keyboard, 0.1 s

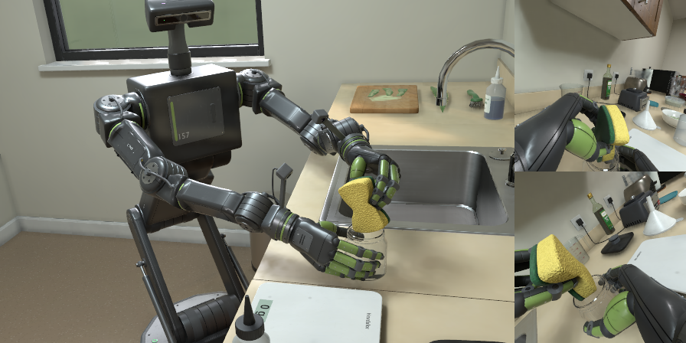R 168 517 865, 92 34 18, 20 0 -98, 71, tips 15 5 125, 21 90 126, 4 91 125, -13 91 121, -27 89 109. L 173 426 869, -28 57 -77, -72 41 56, 28, tips 15 -20 125, 24 -64 126, 6 -63 126, -10 -43 57, -22 -42 52. Camera 572, -3 38 93, 100 7 0

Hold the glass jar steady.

R> x15 L> f6 x15 thumb 0 1 0 middle 1 -1 0 ring 0 0 1 little 1 1 1
